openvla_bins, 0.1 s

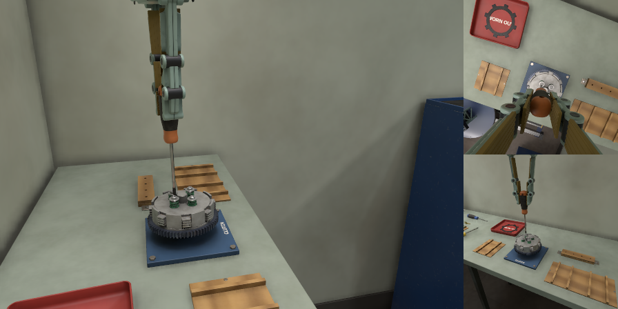R -108 -88 628, 0 95 32, -43 -28 85, 31. Base. Camera 395, 0 -95 -32

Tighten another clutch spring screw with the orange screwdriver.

128 128 128 128 98 118 31 128 128 128
